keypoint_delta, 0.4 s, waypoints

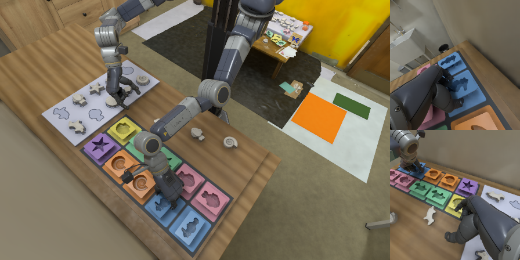R -213 659 553, 56 83 -8, -49 25 -83, 41, tips 15 9 124, 15 85 126, 6 44 74, -10 40 66, -22 39 59. L -56 752 180, -14 98 -17, -78 0 63, 23, tips 16 -20 123, 16 -71 125, 7 -45 62, -10 -43 56, -22 -42 51. Base. Camera 783, 5 84 53, 100 -6 0

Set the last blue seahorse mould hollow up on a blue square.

R500500500498501496502499504t500500500i501500500m500500500r500500499l500500500 L500503500511500491490500508t500497500i500503500m500500500r500500500l500500500 B500500500
